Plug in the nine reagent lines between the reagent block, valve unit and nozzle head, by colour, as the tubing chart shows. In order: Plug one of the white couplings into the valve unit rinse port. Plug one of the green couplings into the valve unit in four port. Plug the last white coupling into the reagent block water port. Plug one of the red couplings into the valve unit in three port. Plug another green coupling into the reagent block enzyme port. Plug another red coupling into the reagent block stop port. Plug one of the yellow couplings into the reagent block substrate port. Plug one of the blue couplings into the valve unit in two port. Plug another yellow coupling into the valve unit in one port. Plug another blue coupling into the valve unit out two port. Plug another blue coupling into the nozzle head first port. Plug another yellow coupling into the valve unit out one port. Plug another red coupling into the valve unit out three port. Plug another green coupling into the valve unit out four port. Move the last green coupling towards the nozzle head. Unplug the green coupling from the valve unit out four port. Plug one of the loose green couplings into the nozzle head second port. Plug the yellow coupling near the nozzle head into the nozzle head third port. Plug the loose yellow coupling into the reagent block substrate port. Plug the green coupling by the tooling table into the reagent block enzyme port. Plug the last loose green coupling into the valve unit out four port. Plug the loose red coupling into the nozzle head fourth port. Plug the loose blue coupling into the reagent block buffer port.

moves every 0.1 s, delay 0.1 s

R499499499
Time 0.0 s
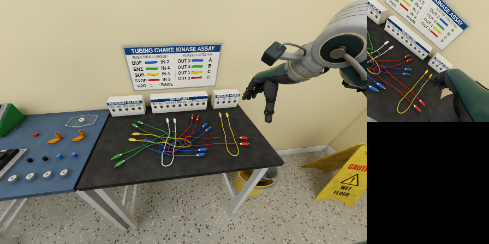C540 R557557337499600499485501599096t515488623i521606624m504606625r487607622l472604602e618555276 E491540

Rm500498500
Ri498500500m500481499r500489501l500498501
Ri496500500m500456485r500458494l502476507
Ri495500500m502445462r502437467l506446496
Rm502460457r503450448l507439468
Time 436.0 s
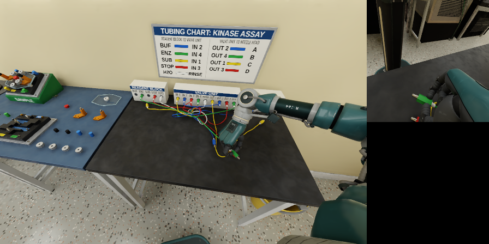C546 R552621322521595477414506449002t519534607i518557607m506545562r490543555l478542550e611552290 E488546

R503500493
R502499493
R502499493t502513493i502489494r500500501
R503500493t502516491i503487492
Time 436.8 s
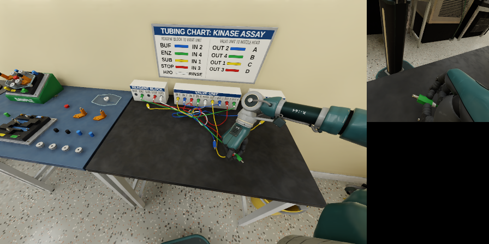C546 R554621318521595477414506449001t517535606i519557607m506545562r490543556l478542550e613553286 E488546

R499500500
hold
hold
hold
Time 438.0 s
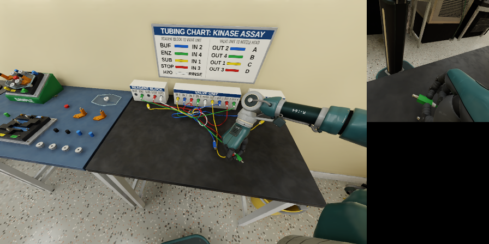C546 R554621319521595476414506449001t518535606i519557607m506545562r490543556l478542550e613553286 E488546

hold
hold
hold
hold
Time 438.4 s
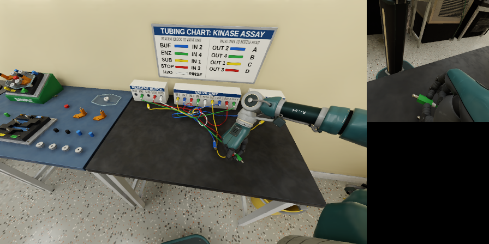C546 R554621319521595476414506449001t518535606i519557607m506545562r490543556l478542550e613553286 E488546

hold
hold
hold
hold
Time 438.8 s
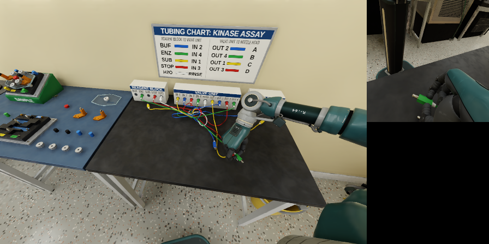C546 R554621319521595476414506449001t518535606i519557607m506545562r490543556l478542550e613553286 E488546

hold
hold
hold
hold
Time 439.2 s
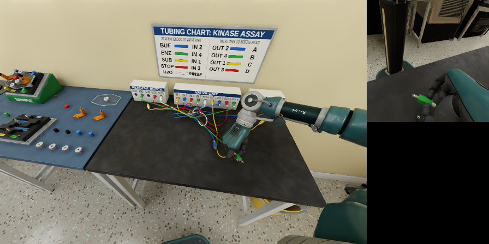C546 R554621319521595476414506449001t518535606i519557607m506545562r490543556l478542550e613553286 E488546

hold
hold
hold
hold
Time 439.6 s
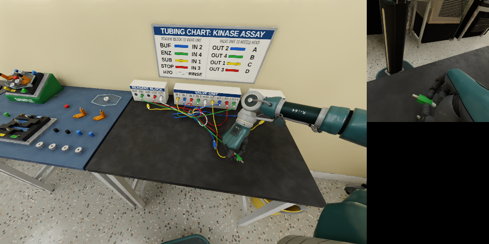C546 R554621319521595476414506449001t518535606i519557607m506545562r490543556l478542550e613553286 E488546

hold
hold
hold
hold
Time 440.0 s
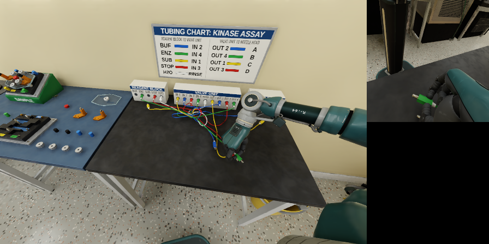C546 R554621319521595476414506449001t518535606i519557607m506545562r490543556l478542550e613553286 E488546

hold
hold
hold
hold
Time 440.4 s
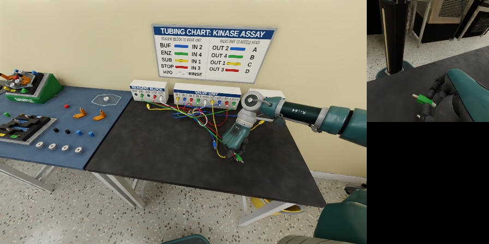C546 R554621319521595476414506449001t518535606i519557607m506545562r490543556l478542550e613553286 E488546

hold
hold
hold
hold
